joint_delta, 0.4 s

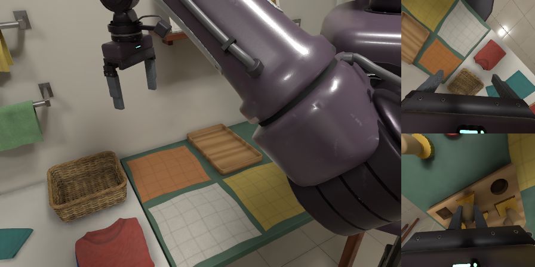R joints 3 121 -87 124 1 -14 152, 119 -533 74, 10 -18 -98, 87 49 -1, 24. L joints 131 -1 -117 73 -78 47 159, 512 -17 406, 0 0 -100, 0 100 0, 110. Torso joints 802. Base. Camera 102 451 648, 40 -76 -51, -89 -45 -4

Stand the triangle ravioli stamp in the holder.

R499481499487501493499476 B500500500
